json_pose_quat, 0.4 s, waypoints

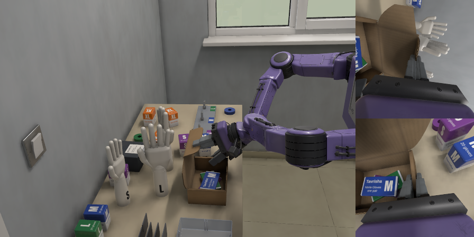R 600 -101 52, 71 0 -71, 0 -100 0, 13. L 646 34 210, 93 0 -37, 37 0 93, 3. Base. Camera 507 1106 896, 16 -87 -47, -99 -15 -6
{"right": {"position": [0.600, -0.101, 0.052], "rotation": [0.001, -0.923, -0.002, -0.384], "gripper": 0.013}, "left": {"position": [0.646, 0.034, 0.210], "rotation": [0.397, 0.584, 0.584, 0.399], "gripper": 0.003}, "base": [0.000, 0.000, 0.000]}

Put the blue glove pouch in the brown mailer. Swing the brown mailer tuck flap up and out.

{"right": {"position": [0.603, -0.101, 0.044], "rotation": [0.000, -0.924, -0.001, -0.382], "gripper": 0.009}, "left": {"position": [0.646, 0.033, 0.196], "rotation": [0.498, 0.503, 0.500, 0.499], "gripper": 0.006}}
